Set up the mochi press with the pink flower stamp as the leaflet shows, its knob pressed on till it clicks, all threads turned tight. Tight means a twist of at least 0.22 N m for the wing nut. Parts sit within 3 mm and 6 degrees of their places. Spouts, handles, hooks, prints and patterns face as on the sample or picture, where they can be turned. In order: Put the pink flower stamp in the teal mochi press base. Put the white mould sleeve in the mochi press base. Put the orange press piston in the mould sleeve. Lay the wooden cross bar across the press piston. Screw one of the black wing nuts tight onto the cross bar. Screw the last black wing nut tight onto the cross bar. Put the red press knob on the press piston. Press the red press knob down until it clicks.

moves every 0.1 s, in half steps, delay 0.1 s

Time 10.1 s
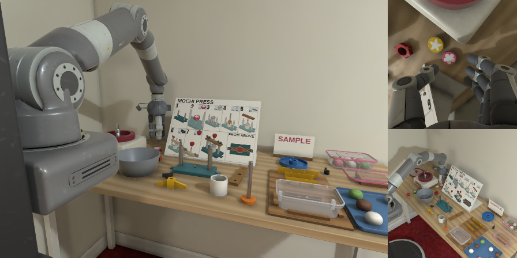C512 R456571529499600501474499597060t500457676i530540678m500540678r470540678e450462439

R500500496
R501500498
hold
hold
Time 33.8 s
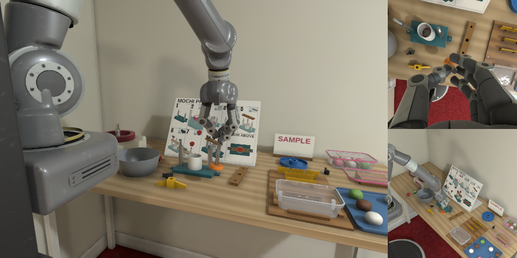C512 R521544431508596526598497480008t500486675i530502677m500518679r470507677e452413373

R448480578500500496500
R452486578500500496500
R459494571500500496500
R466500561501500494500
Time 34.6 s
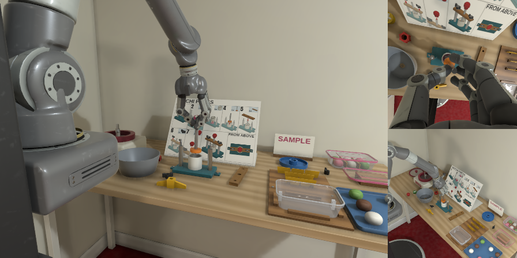C512 R503541460515595526597490480008t500486675i530502676m500518679r470506677e446413380

R498506503
R502502501t500504499m500490497r500499500
hold
hold
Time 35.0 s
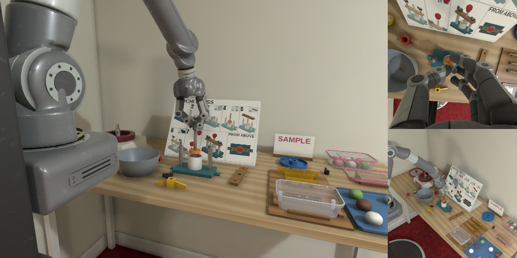C512 R502543462515595527597490480008t500486675i530502676m500517679r470506677e446414382

R498500499501500498500
R498504499
R498506499499500497500
R500510500
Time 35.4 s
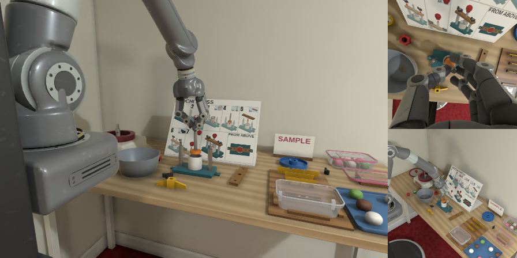C512 R502543462516595527597489480008t500485676i530502676m500517679r470506677e446414382

R500510500
R500510500
R500510500
R498512499
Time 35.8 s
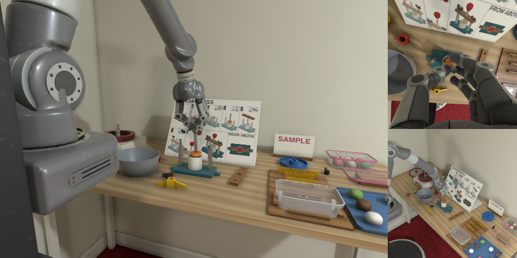C512 R502545462517595527597488480008t500485676i530502676m500517679r470506677e446414383

R500512500
R500510500
R500510500
R500510500
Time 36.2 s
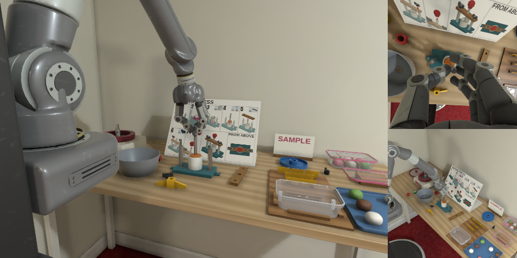C512 R502548462517595527597488480008t500485676i530502676m500517679r470506677e447415385

R500510500
R501510498
R501512498
R500512500
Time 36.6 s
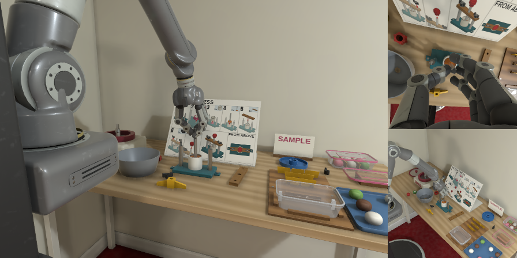C512 R502550462517595527597488480008t500485676i530502676m500517679r470506677e448416386

R500510500
R500510500
R500510500e509504501
R500508500e507502500
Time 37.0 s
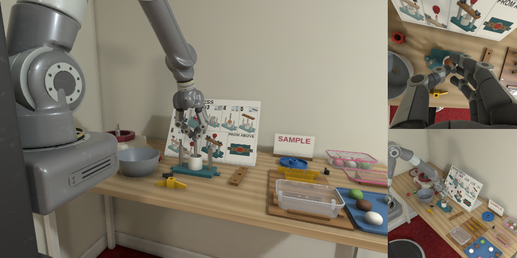C512 R502553462517595527597488480008t500485676i530502676m500517679r470506677e449416388

R500504500e502500501
Re499500502
hold
hold
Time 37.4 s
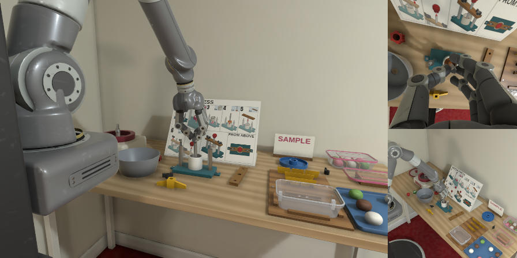C512 R502554462517595527597488480008t500485676i530502676m500517679r470506677e450417388

Rt500503499i500499500m500495498
R500498500t500501500i500499500m500499500
R501494498t500498500i500502500m500502500r500502500
R500488496t500497500i500504500m500503500r500503500
R504480486t500496500i500505500m500504500r500505500
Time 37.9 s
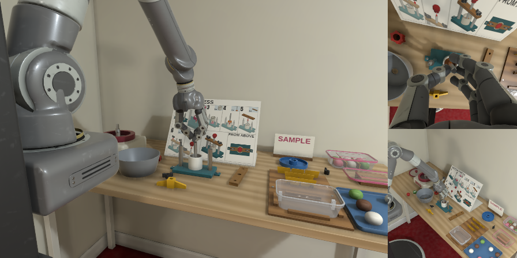C512 R502554462517595527597488480010t500484676i530501676m500518679r470506677e449417388

R511474474497502501500t500492500i500514501m500507500r500512501
R526480460494504503500t500485500i500523501m500514499r500520501
R543492451493506505500t500480500i500528501m500518499r500524501
R562508453492508507500t500485500m500512499r500519501
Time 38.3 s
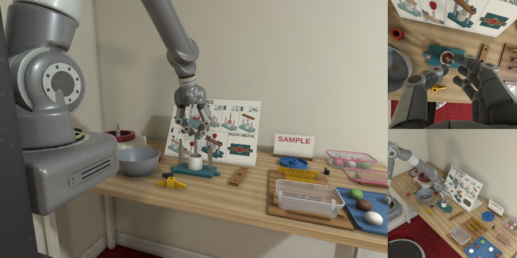C512 R505549456517596524597489479025t500477676i530514677m500525679r470516677e448415383

R580522458489510507500m500505500
R593534475488514509500
R599540493487516511500m500499500r500502500
R596548505486516513500
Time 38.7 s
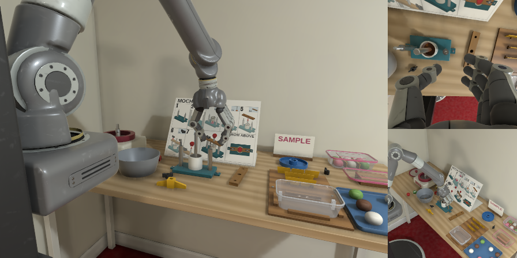C512 R521553447512598516596493472050t500463676i530534678m500536678r470535678e458419389

R590552513486516513500
R574554515487514511500
R556550512488510509500
R534540508493506505500
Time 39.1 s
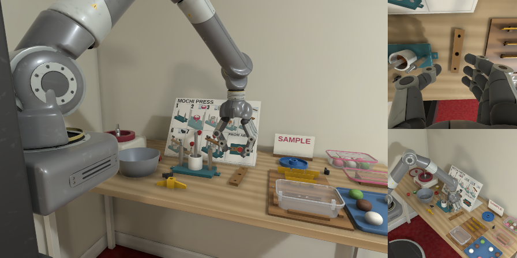C512 R541564449503600504592499461050t500462676i530535678m500536678r470535678e474434404

R518528506
R505514503500500500500
hold
hold
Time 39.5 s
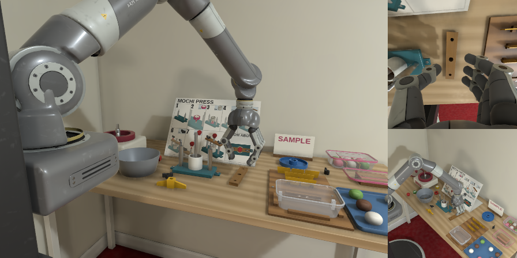C512 R546571450500600500591500459050t500462676i530535678m500536678r470536678e480441409

hold
R498508499
R498518499500502500500
R498532499
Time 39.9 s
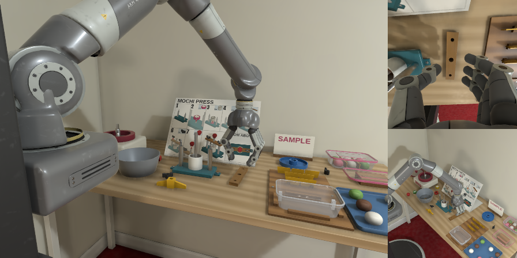C512 R545572450500600500591500458050t500462676i530535678m500536678r470536678e480441409

R500544500
R500548500e522522506
R501548498e522522506
R501538498
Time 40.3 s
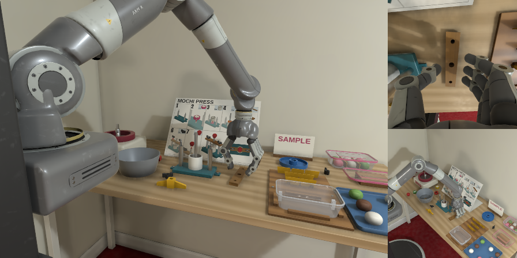C512 R545582450500600500591500458050t500462676i530535678m500536678r470536678e483446411

R500528500
R499516502
R500508500
hold
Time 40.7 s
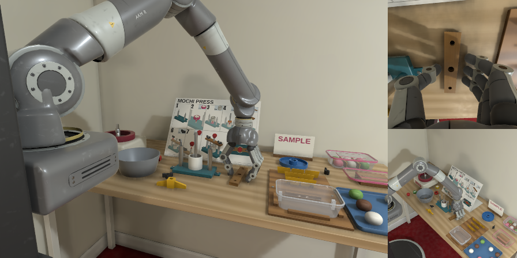C512 R545587450500600500591500458050t500462676i530535678m500536678r470536678e485449413

hold
Rt500505500i500496501m500495500r500495500
hold
Ri500496500
Rt500506500i500495500m500495500r500495500
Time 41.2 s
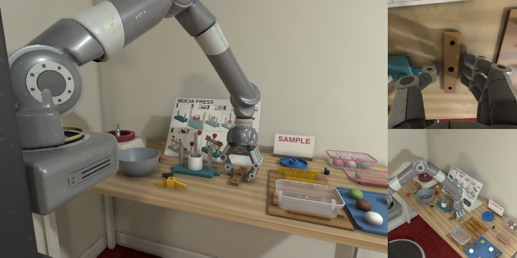C512 R545587450500600500591500458045t500464676i530533678m500532678r470532678e485449413

Rt500506500i500494500m500495500r500495500
Rm500495500r500495500
Rt500506500i500495500m500495500r500495500
Rt500506500i500495500m500495500r500495500
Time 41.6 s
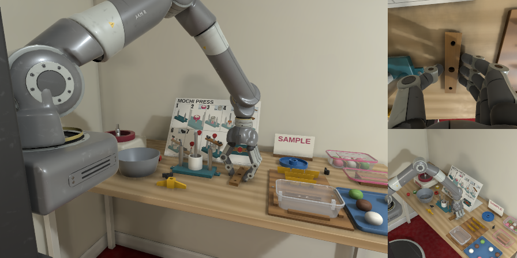C512 R545587450500600500591500458036t500467676i530528678m500527678r470527678e486449413

Rt500506500i500495500m500495500r500495500
Rt500507499i500495500m500495500r500495500
Rt500507499i500495500m500495500r500495500
Rt500502499i500498500m500499500r500499500
Rt500508498i500497499m500498499r500498499
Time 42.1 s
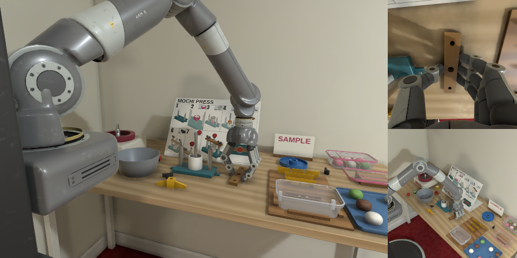C512 R545587450499600501591501458029t500469677i530522679m500521678r470521678e486449412

Rt500514496i500495498m500495498r500495498
Rt500519494i500493497m500493497r500493497
Rt500518494
R502504497m500493498r500493498
R502500497i500493498
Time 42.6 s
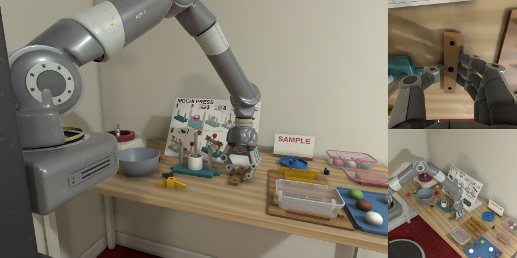C512 R545587451499600501591501458027t500471676i530521678m500521678r470521678e486449412

R501490498499498497500
R497474501501494498500
R489460503500490500500
R485450503500482500500
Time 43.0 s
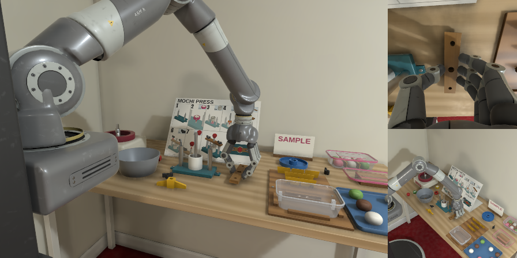C512 R545583450500600501592500461027t500472676i530522678m500521678r470521678e485447411

R480440507500472500500
R475432511500464500500
R468432511499458502500
R462432513499450502500
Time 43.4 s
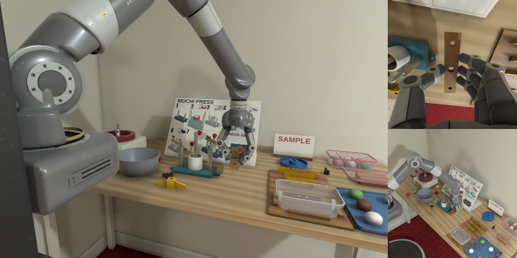C512 R540570452500600501599500483027t500472676i530522678m500521678r470521678e479439407

R459434515500446500500
R456440516502444501500
R455446518501442503500
R453450517499442502500
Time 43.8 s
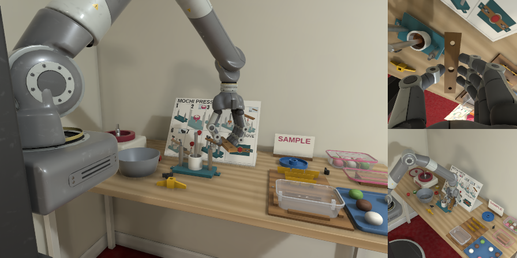C512 R530556456500600502597500525027t500472676i530522678m500521678r470521678e473430400

R450454517500444500500
R448458518500444500500
R446464517500444500500
R446474517498444499500
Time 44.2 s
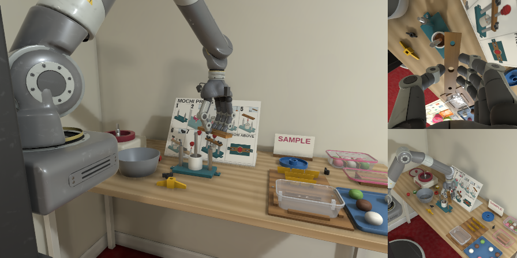C512 R519546459499600502577499564027t500472676i530522678m500521678r470521678e467424394

R448484514498446499500
R451492513500452500500
R457500510499462502500
R468504507498470499500
